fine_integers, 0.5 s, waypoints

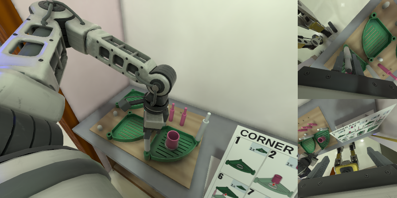R 389 -106 507, 0 0 -100, 0 -100 0, 110. L 294 222 196, -11 13 -98, 76 65 0, 22. Base. Head 40 39. Camera 105 55 551, 59 50 -63, 64 -76 0
38921,-10638,50692,-31409,19,6,11000,29393,22209,19608,-12542,-27030,-1069,2151,0,0,0,7002,6880

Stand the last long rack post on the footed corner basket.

38924,-10633,50702,-31408,16,-3,11000,29040,22231,19185,-12553,-27138,-1092,63,-7,1,-3,6997,6878
